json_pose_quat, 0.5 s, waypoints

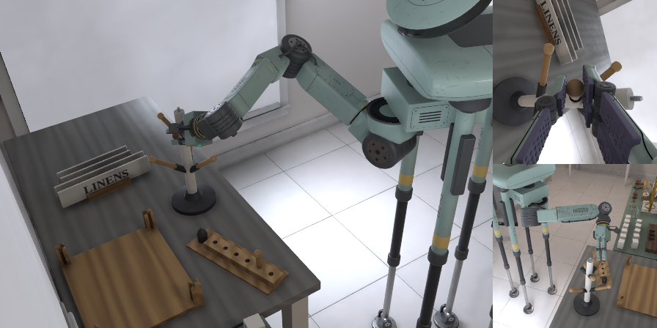R 794 -89 300, 53 -66 -53, -4 -65 76, 17. Base. Camera 683 1168 1101, -5 -81 -59, -99 11 -7
{"arm": {"position": [0.794, -0.089, 0.300], "rotation": [0.407, 0.870, 0.096, 0.259], "gripper": 0.017}, "base": [0.000, 0.000, 0.000]}

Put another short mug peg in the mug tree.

{"arm": {"position": [0.793, -0.096, 0.295], "gripper": 0.014}}
